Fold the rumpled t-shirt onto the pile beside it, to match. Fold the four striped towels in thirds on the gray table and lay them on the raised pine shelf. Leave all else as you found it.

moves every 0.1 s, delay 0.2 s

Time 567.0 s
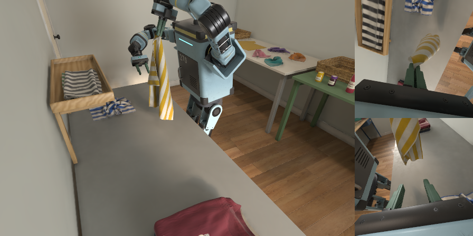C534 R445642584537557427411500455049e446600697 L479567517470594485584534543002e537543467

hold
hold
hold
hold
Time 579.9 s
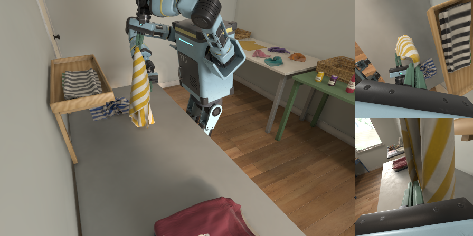C534 R461640514515527405401501485002e427577620 L453582512475596488404477515002e530537477

hold
R496497508503499501500 L503499498498506499500
R493493515506498502500 L505498496497512498500
R491491518508497502500 L506497495496515498500
R492492518508497502500 L506499495496516498500
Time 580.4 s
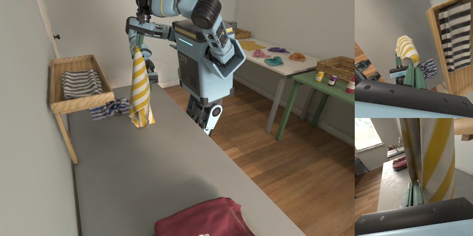C534 R460639516516530406401500484002e427573623 L453582512476596487405479522002e531537476

R492492518507497502500 L506499495496516498500e505502494
R492491517507497502500 L506499495496515498500e505501496
R492490516508497502500 L506498496496515498500e504502495
R494490516508497502500 L506499496496516498500e503503495
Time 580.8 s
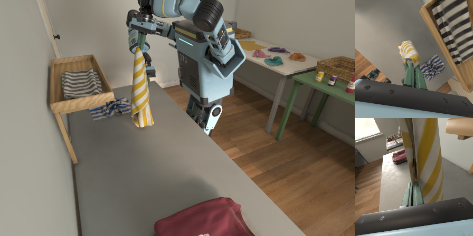C534 R457635524518541411402500480002e429566632 L456582509475596488412483544003e533539474

R494491515508497502500 L505500495496516497500
R493490514507497502500 L505498495496515498500
R493490513507497502500 L505499495496515498500
R494489513507497502500 L505500496496516498500
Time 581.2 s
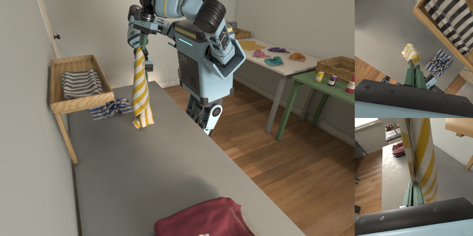C534 R454631531521551417403499475002e431560640 L459581508476596487424489564003e534540471

R495489512508497502500 L506500496496516498500
R496489511508497502500 L506500496496515498500
R496489510507497502500e502499510 L505500495496515498500
R496489509507497502500e502498508 L504500495496515498500
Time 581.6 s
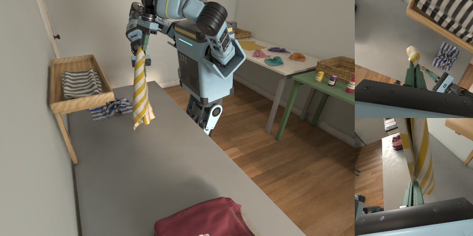C534 R451626536523561424404499471002e433557646 L461581506476596487441496580003e535542469

R496489508508498503500e505492503 L504500496497515499500e507503494
R496487507508498505500e508487501 L505500496499516500500
R497487507508498506500e508487500 L506501496500516501500
R497488507508499506500e508487500 L505504496500516501500
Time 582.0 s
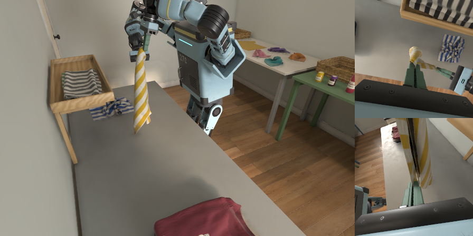C534 R450621540522570432405499468002e435554649 L463581504475596488460501592003e538544466

R496488507508499506500 L504507495500516500500
R496485507507498507500 L505505496500516501500
R497486507508498506500 L506508496499516500500
R497485507508499506500 L506508496499515500500
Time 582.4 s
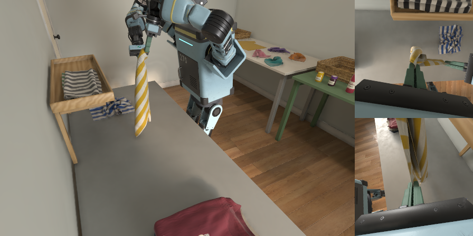C534 R448615543517579441406494466002e439548648 L465583502472596495484500599003e541549461

R497485507508499506500 L505508496500515501500
R497485507507499506500 L504509496500516501500
R497485506507498506500e505494497 L504510496500516500500
R497485505508498506500e505493496 L505511496500516500500
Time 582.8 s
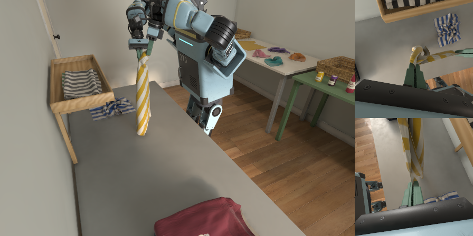C534 R447609546510586451408490463002e443542647 L467587501470595501507501600003e544555457

R497486505508499506500e507491494 L505511497500516500500e509510492
R499485505508499506500 L504511498500516500500
R499484505507499506500e506492494 L504509499500515501500
R499487504508499506500e501497492 L504513499500515501500
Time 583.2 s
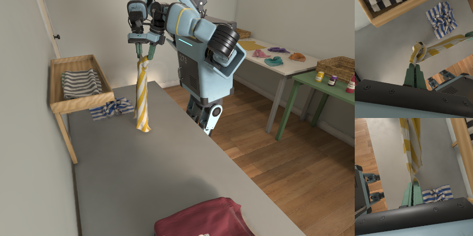C534 R446602549503592461410486460002e446538645 L469591499471595508530501595003e547559453

R498487503508499506500e504495491 L502512499499516501500
R498486502507499506500e509490490 L502511500500516501500
R499486502506500505500 L501510502503513503500
R500487502506501505500 L501509503505510506500
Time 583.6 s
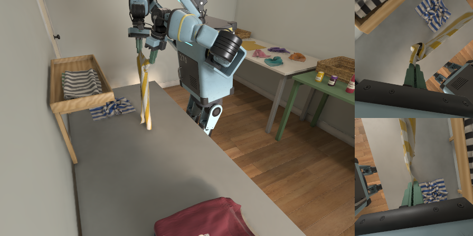C534 R446596550496596471411483457002e448536642 L470596499472595514552503585002e548564451

R500489501506501505500 L500512504506508507500
R501487499505501506500e507494490 L499511505506508507500
R501487498505501506500e505496490 L498511505507509507500
R501489498505502505500e504497488 L498512506507509507500
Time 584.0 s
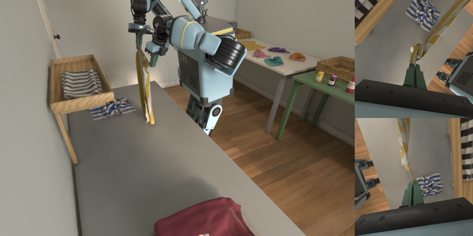C534 R446591551488597480412480456002e452532638 L471601500467591525564502577002e552570448

R502487498505502505500e508494489 L498511507507509507500
R502488497505502505500e506496488 L499513508506509506500
R502489496505501505500e504498486 L498514509507509507500
R502488495505501506500e506497486 L497513510507508507500
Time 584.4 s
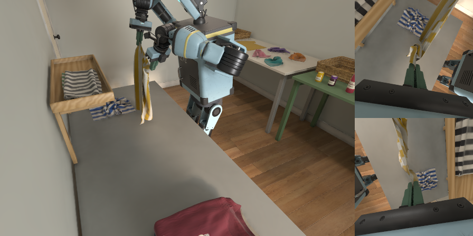C534 R447585550480597488413477457002e454531632 L470606503462584538573502568002e556577446

R503489495505502506500 L497514510507508507500
R503489494505502505500 L497514510506509507500
R504489494505501505500 L497514511506509507500
R504489493505501505500 L496514511507509507500
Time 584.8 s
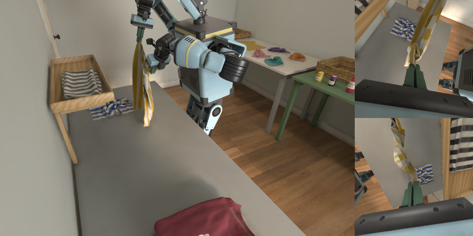C534 R448581548472596495414473457002e458529626 L468612507460576551581504558002e558584444

R504489493505502505500 L496514512507509507500
R504490493504502505500 L496514511506508506500
R503494496503501504500 L498509507504505504500
hold
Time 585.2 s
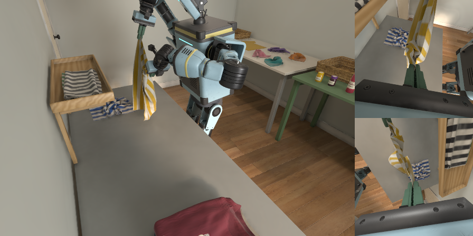C534 R450576545466594503415470457002e463527619 L467618512460566563588508547002e557590444

hold
hold
hold
hold
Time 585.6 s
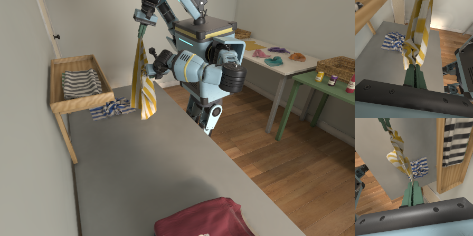C534 R450575545463593505415469457002e464527618 L466620513460564566589509545002e557591444

hold
hold
hold
hold
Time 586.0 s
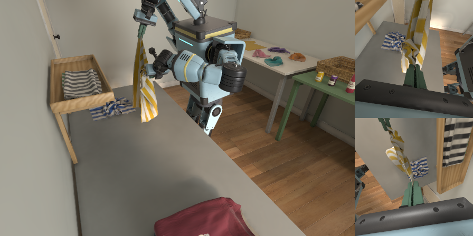C534 R450575545463593505415469457002e464527618 L466620513460564566589509545002e557591444

hold
L499502502502500500510
L498503503504500500518
L499505503505501500500
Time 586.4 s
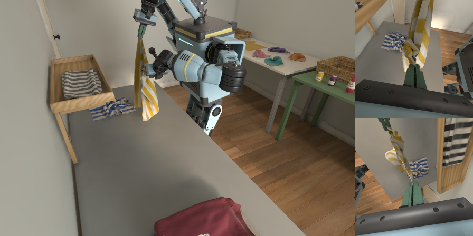C534 R450575545463593505415469457002e464527618 L466620513460564566589509545002e557591444

L499506502505501501513
L499507501504500501500
L500509500504500500500
L502511497503501500500
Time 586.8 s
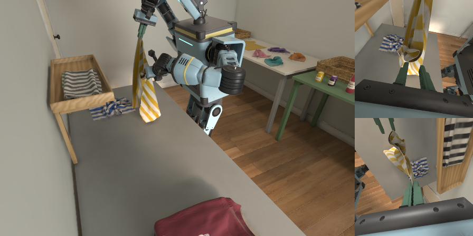C534 R450575545463593505415469457002e464527618 L466622515460559571589506545030e557594444

L503513493501501500504
L505516489500500500500e510503499
L507518486
L508519486
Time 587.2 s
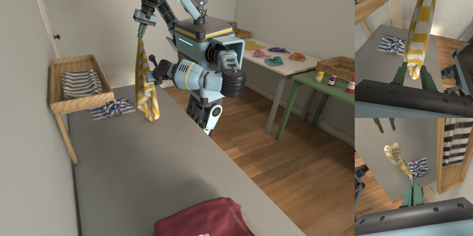C534 R450575545463593505415469457002e464527618 L466627513461556573589505545034e560596443

L507519487501500500500
L505518489503500501500
L504517492505500501500
L503517494507500501500
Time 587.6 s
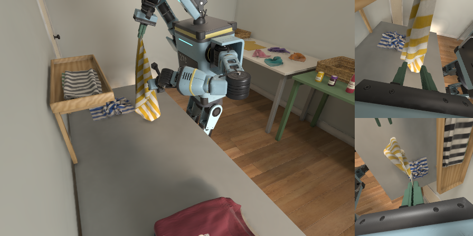C534 R450575545463593505415469457002e464527618 L470635507460555573589505545034e565600443

L503517494507500502500
L502517494507500502500
L502517495507500501500
L502518497507500501500
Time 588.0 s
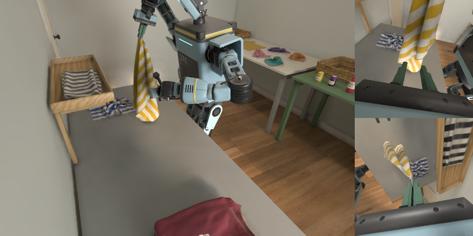C534 R450575545463593505415469457002e464527618 L471642504459547578589503545034e567605444

L501517497507500502500
L501511498
Le499499500
hold
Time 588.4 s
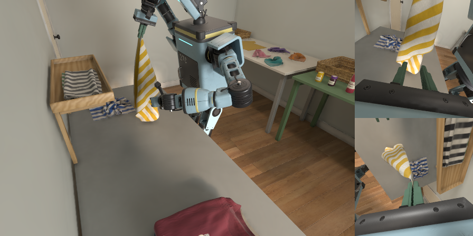C534 R450575545463593505415469457002e464527618 L472650502458538583589500545034e568609444

R500500500
hold
hold
hold
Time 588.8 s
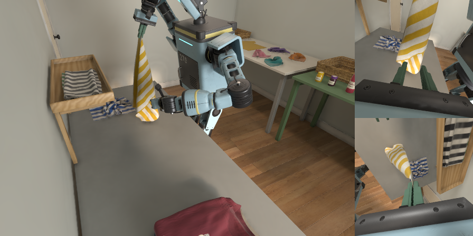C534 R450575545463593505415469457002e464527618 L472650502458538583589500545034e567608444

hold
hold
hold
hold
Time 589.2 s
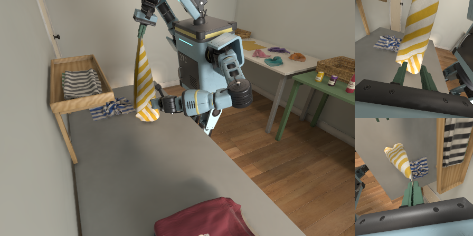C534 R450575545463593505415469457002e464527618 L472650502458538583589500545034e567608444

hold
hold
hold
hold
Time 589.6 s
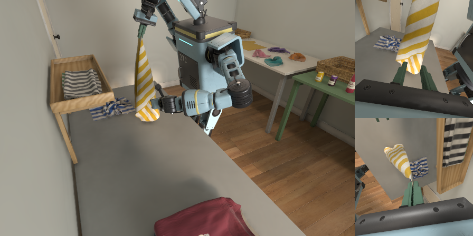C534 R450575545463593505415469457002e464527618 L472650502458538583589500545034e567608444

hold
hold
hold
hold
